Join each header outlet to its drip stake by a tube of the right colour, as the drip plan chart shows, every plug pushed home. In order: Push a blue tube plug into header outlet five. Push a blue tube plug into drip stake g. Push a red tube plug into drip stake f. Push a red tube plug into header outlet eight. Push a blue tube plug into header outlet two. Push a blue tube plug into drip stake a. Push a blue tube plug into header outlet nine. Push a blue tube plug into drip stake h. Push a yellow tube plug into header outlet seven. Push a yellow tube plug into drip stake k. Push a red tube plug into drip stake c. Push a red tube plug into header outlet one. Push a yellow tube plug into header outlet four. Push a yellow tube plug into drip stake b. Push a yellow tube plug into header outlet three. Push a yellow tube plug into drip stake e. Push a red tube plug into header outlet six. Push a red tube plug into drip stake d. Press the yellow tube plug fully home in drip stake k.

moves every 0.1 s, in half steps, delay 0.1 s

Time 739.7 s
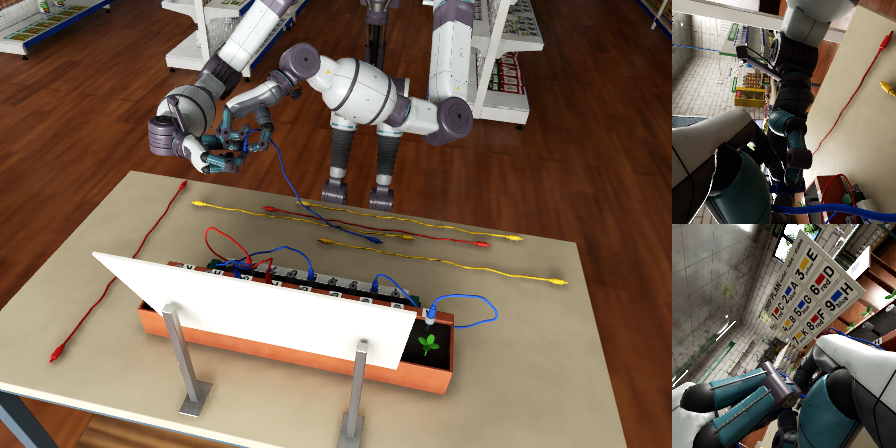C542 R455656490600500505505500400000t524545632i527571634m509556579e411672625 L450652487496565424599510503007t524463634i526424636m509446593e581661545

Li500506500
Li500505500
Li500505500
Li501506499
Lt501496499i501503498
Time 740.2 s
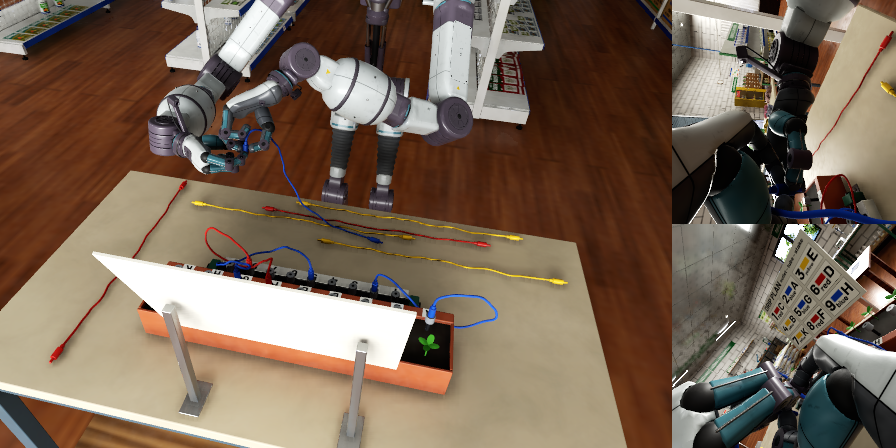C542 R455656490600500505505500400000t524545632i527571634m509556579e411672625 L450652487496565424599510503005t524465634i527432636m509446592e581661545

Lt501489496i502508495m500500497
Lt502484494i503513492m500500496
Lt502483493i503515491
Lm500500496
Lm500500496
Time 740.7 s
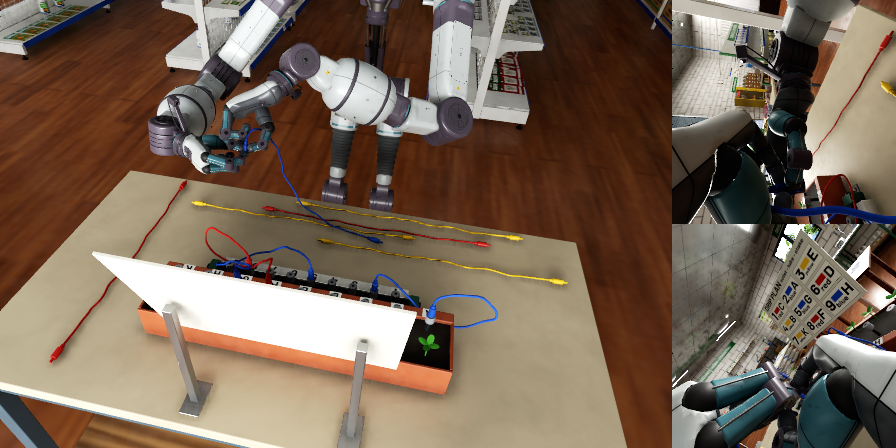C542 R455656490600500505505500400000t524545632i527571634m509556579e411672625 L450652487496565424599510503001t524462633i528435635m509446590e581661545

Lt502484494
Lm500500496
hold
hold
Lt502483493i503515491m500500496
hold
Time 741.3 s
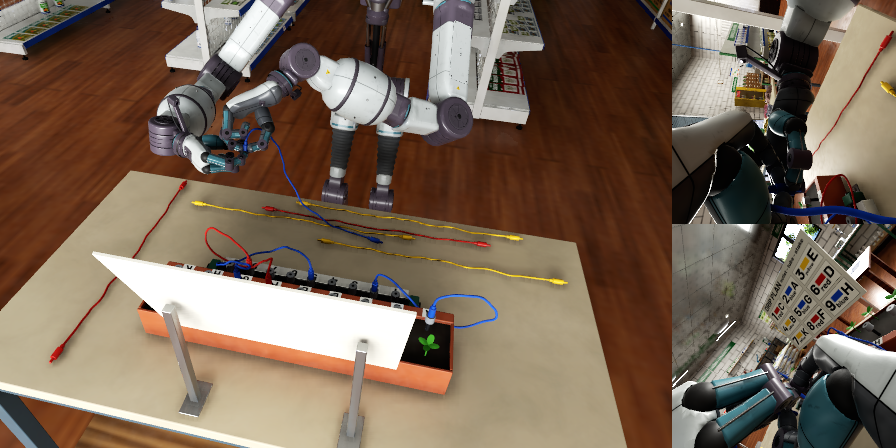C542 R455656490600500505505500400000t524545632i527571634m509556579e411672625 L450652487496565424599510503001t524461633i528435635m509444586e581661545

Rt502506498i501493497
Rt500501500i500499500 Lm500500496
Rt500499500i500501500
hold
Rt501499499i500501499 Lm500500497
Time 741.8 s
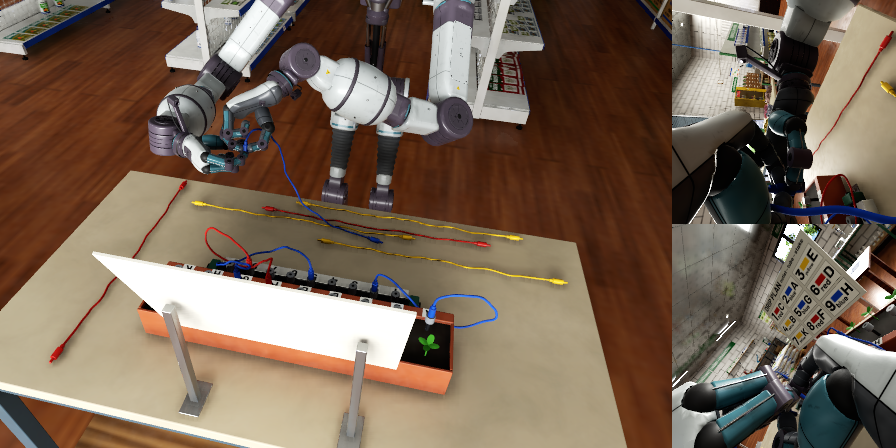C542 R455656490600500505505500400000t523543633i527572635m509556579e411672625 L450652487496565424599510503002t524461633i528435635m509443582e581661545

hold
Rt501496500i500504500
Rt501491500i499510500m500499506
Rt501490500m500498509
Rt500496500i499505500m500499510
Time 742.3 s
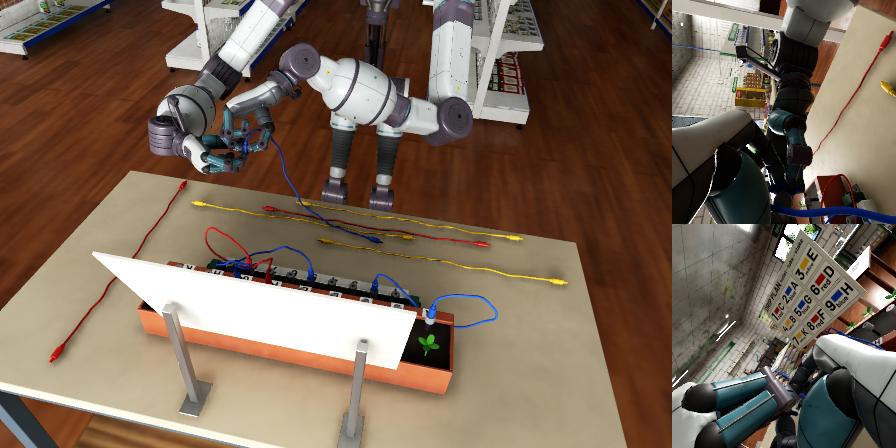C542 R455656490600500505505500400010t524537633i527579635m509555582e411672625 L450652487496565424599510503002t524461633i528435635m509443581e581661545

Rm500500507
Ri500499501m500500505
hold
Rm500500502
R497500500 L500498497
R490502499 L500492497
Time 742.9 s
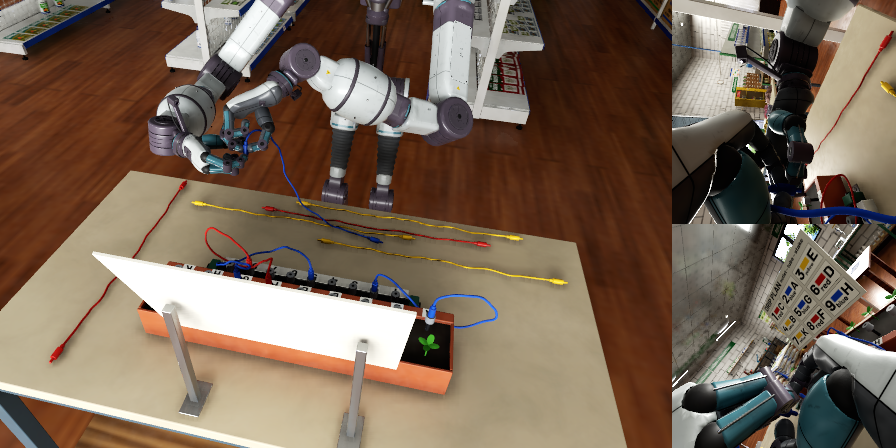C542 R455656490600500505505500400012t524535633i526581635m509554592e411672625 L450652487496565424599510503002t524461633i528435635m509443580e581661545

R479504499 L498492490500496500500
R466506498e489488495 L497500475501490501500
R450510497500498503500 L493514455504486501500
R436514494499498507500 L488532434506480503500
R428522492499498513500 L488546420507474504500
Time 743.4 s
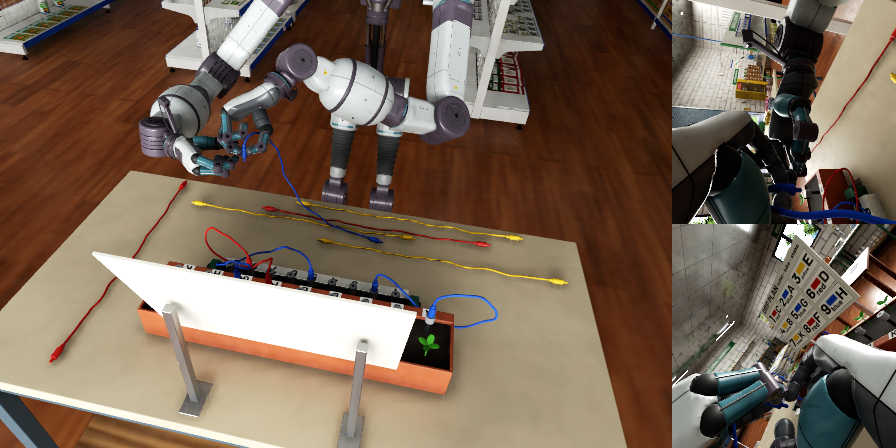C542 R448658489600501506506500400012t524535633i526581636m509554592e409670624 L450652481500566425599511509002t524461633i528435635m509443580e578660544

R422526492498496517500 L488554414507472504500
R419526492498496520500 L488554411507472504500
R418526491499496521500 L488554411507472504500
R416528492499496521500 L489554413507472504500
R416528492498496523500e474452464 L489556418506474503500e457460478
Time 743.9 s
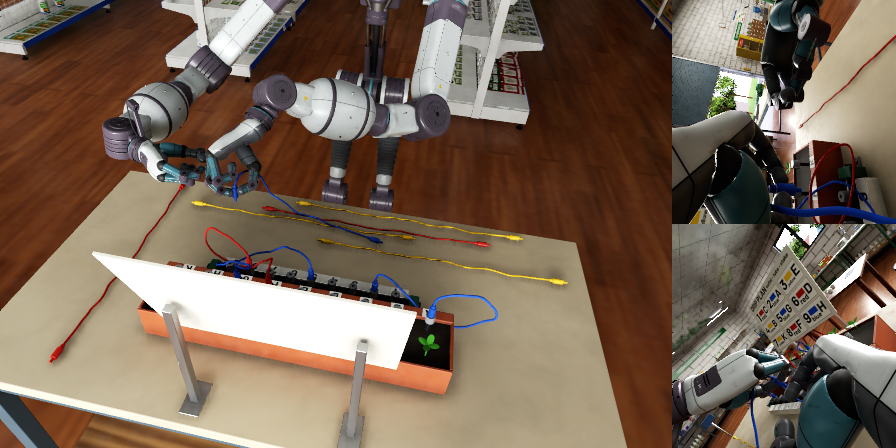C542 R427665487598515508509500400012t524535633i526581636m509554592e404661616 L448666459516572433593512535002t524461633i528435635m509443580e564659546

R419530492498496523500 L491560425504478504500e476442461
R418526491498496523500 L494558436503484503500e486442462
R419526492498496523500 L496558455503490503500e489452471
R423526493499496521500 L498560473e497468477
R436520494499498518500 L498552484e500482489
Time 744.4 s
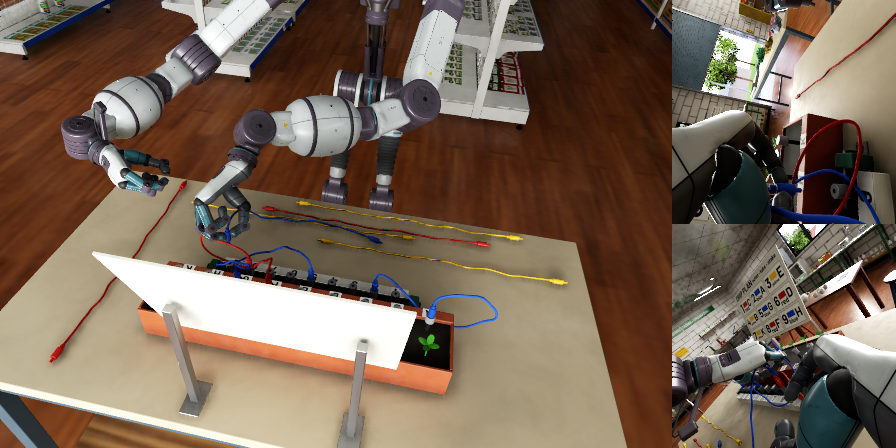C542 R404674485594534511512499401012t524535633i526581636m509554592e399648604 L446682441526576440585511552002t524461633i528435635m509443580e555646539

R457514495500498514500 L498538490e500490494
R474508498500498508500 L500520494e500494497
L500508497e501498499
R499500499500500503500 Le503500500
hold
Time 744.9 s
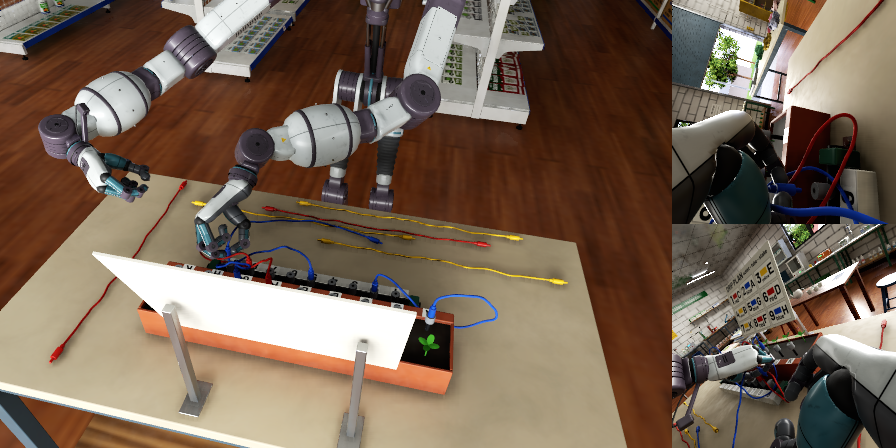C542 R393677484590542513514500401012t524535633i526581636m509554592e399640596 L445690438526576440585512552002t524461633i528435635m509443580e555643537

R500500500 L500500500
hold
hold
hold
hold
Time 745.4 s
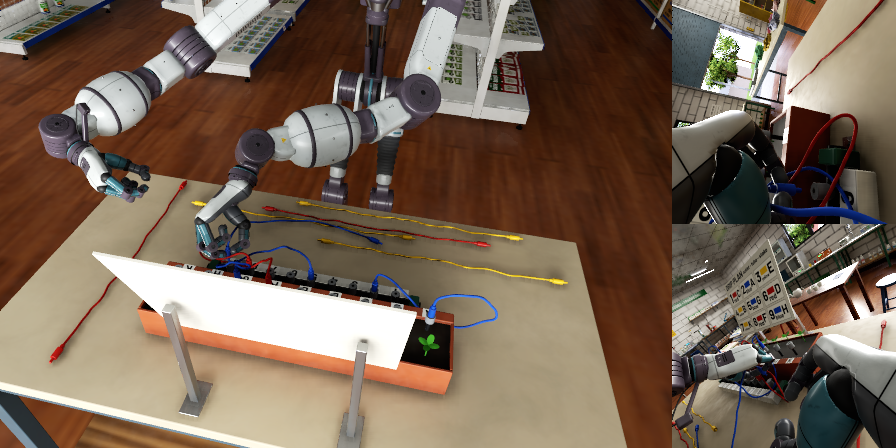C542 R393678484589543513514500401012t524535633i526581636m509554592e399640596 L445690438525576440585512552002t524461633i528435635m509443580e555643537

hold
hold
hold
hold
hold
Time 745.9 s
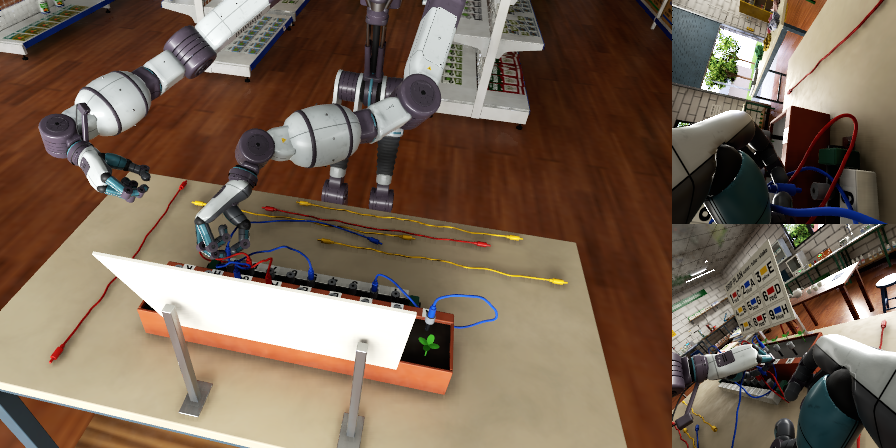C542 R393677484589543513514500401012t524535633i526581636m509554592e399640596 L445690438525576440585512552002t524461633i528435635m509443580e555643537

hold
hold
hold
hold
hold
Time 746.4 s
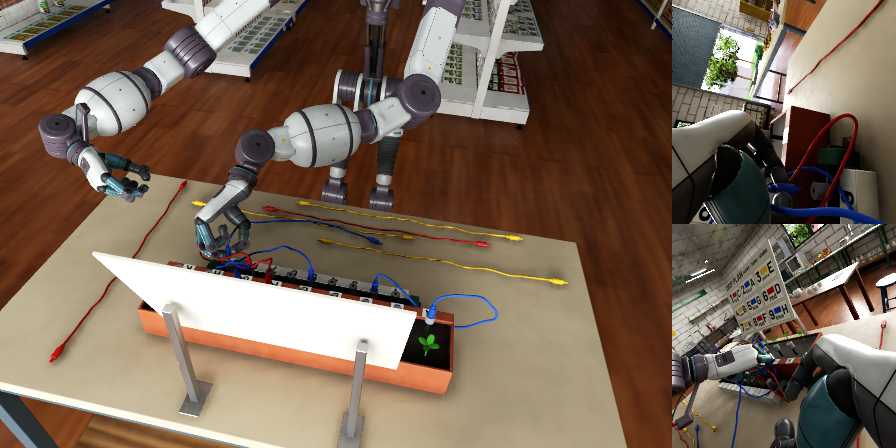C542 R393677484589543513514500401012t524535633i526581636m509554592e399640596 L445690438525576440585512552002t524461633i528435635m509443580e555643537

hold
hold
hold
hold
hold
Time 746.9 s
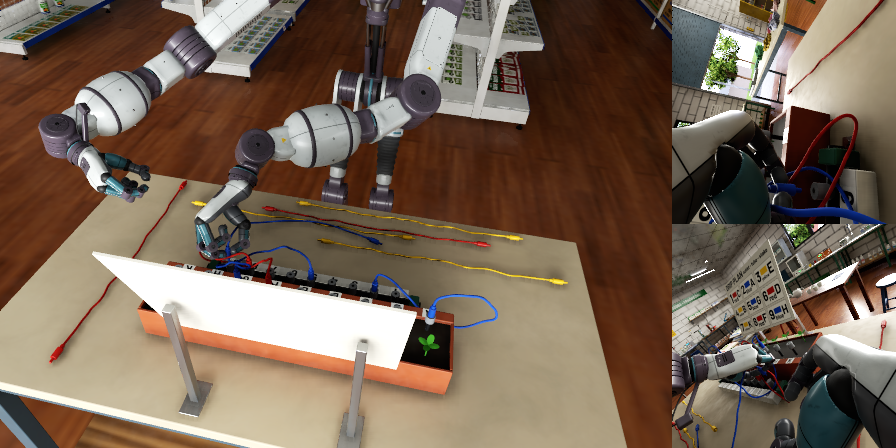C542 R394677484589543513514500401012t524535633i526581636m509554592e399640596 L445690438525576440585512552002t524461633i528435635m509443580e555643537

hold
hold
hold
L500506500506500500500e498490496
L500510503510500498500e496480490
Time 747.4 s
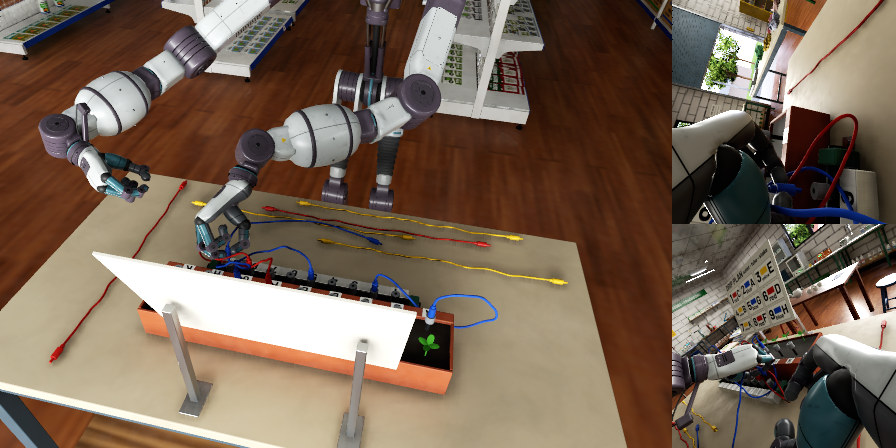C542 R394677484589543513514500401012t524535633i526581636m509554592e399640596 L445690438525576440585512552002t524461633i528435635m509443580e555643537

L500510503514500497500e491476489
L499512504514500497500e491478489
L499510501508500500500e496482490
L500508500e501486493
L501508499e501486493
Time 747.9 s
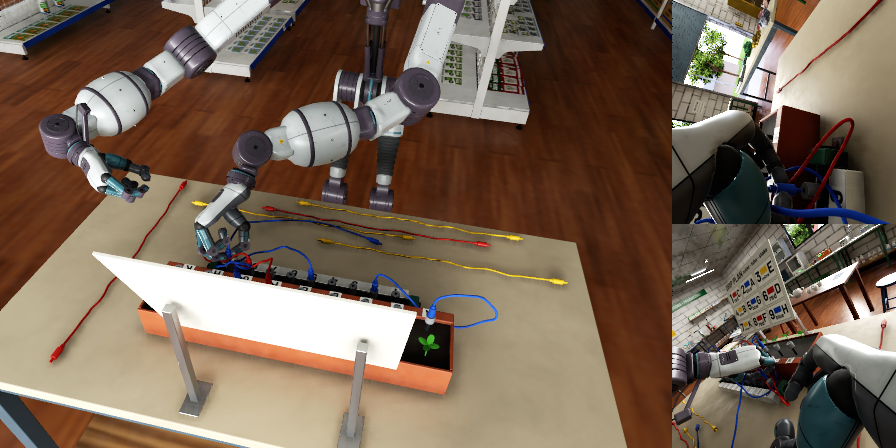C542 R394678484589543513514500401012t524535633i526581636m509554592e399640596 L445693439527581448585506552002t524461633i528435635m509443580e554638534

L501508499e501488493
L500508500e501490493
L500508500e500490494
Le500494497
hold
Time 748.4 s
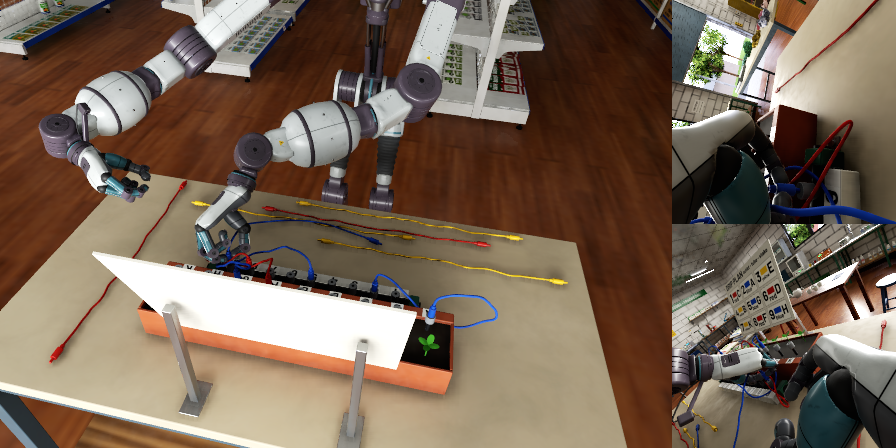C542 R394677484589543513514500401012t524535633i526581636m509554592e399640596 L445695439526581448585506552002t523461633i528435635m509443580e554635533

hold
L501506499501500499500
L503510497e498494496
L503514497e498490493
L503514497e498490496
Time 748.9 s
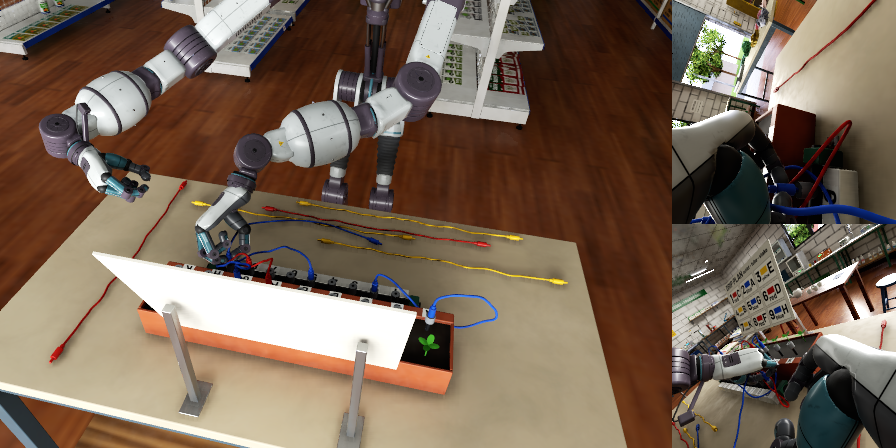C542 R394678484589543513514500401012t524535633i526581636m509554592e399640596 L445695439527581448585505552002t523461633i528435635m509443580e554634532

L501518499e497492497
L503520497e498492496
L503524497e498498496
L504522496
hold
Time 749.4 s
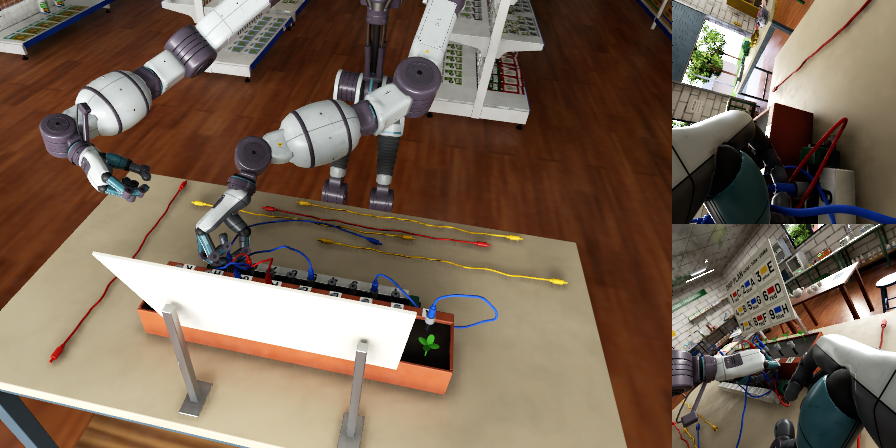C542 R394678484589543513514500401012t524535633i526581636m509554592e399640596 L445697439527581448585505552001t523461633i528435634m509443580e553631531

L504514498
L503510500
L503504500
L503500500
L503498500
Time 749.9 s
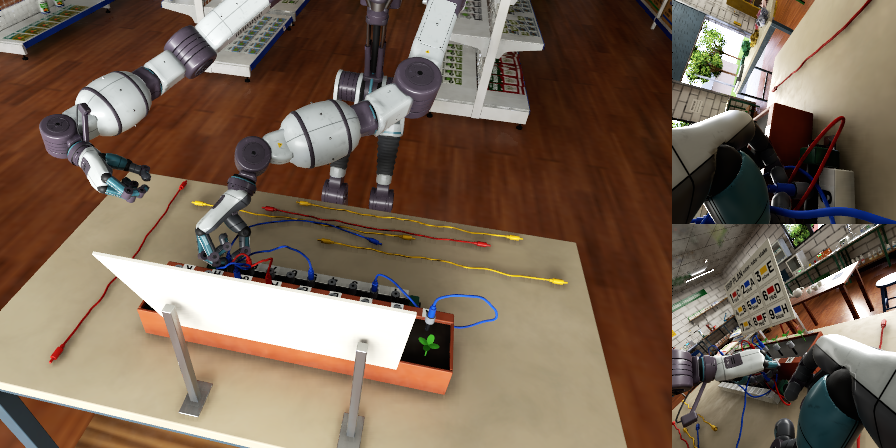C542 R394678484589543513514500401012t524535633i526581636m509554592e399640596 L445697439527582449585505552001t523461633i528435634m509443580e554631530

L503498500
hold
hold
hold
L500500500
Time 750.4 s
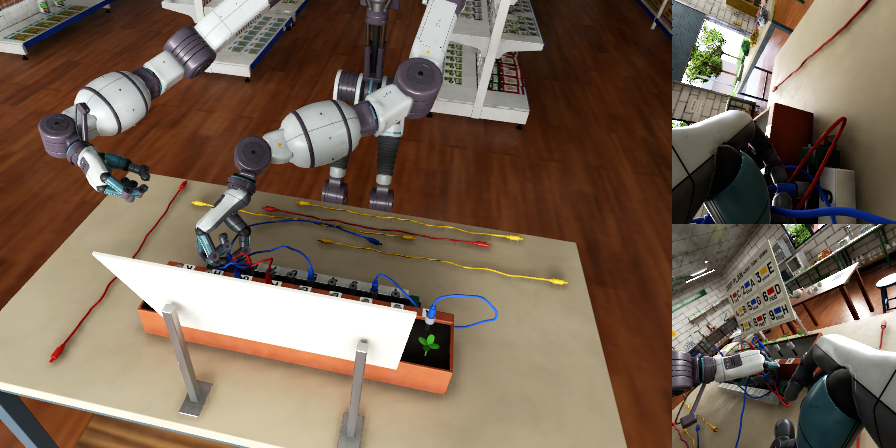C542 R393677484589543513514500401012t524535633i526581636m509554592e398640596 L445697439527581448585505552002t523461633i528435635m509443580e554631530

hold
hold
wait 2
R504500501497498503500 Lt503484493i502512493m500501500
R509496503495496509500 Lt502491496i500502497m500502505
R514490505490494516500 Lt501498499i498490500m500500507
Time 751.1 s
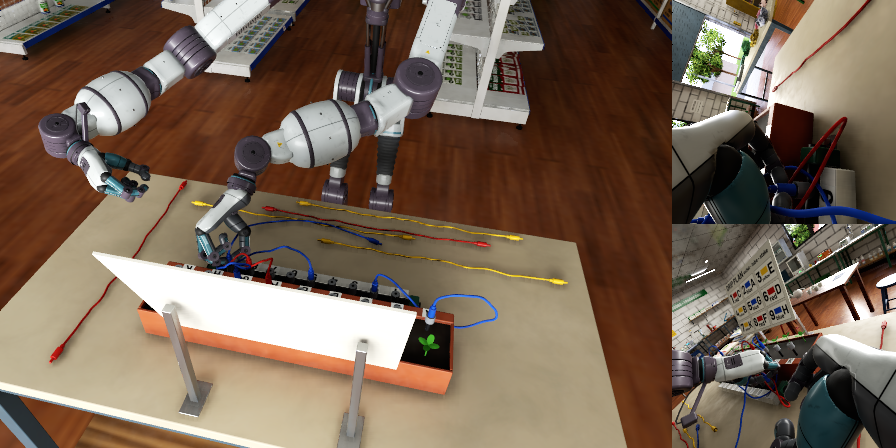C542 R394677484589544513514500401012t524535633i526581636m509554592e398640596 L445697439527581448585505552002t523461633i528435635m509443580e554631530

R519486507485492522500 L501498501t501501500i498486501m500502510
R523484508482488524500 L499496504t500502500i498486501m500502508
R523484508482488524500 L496496507i498489501m500501507
R523482508482488524500 L493488510i499497500m500499507
R524482506481488526500 L492474514i500501500m500499506
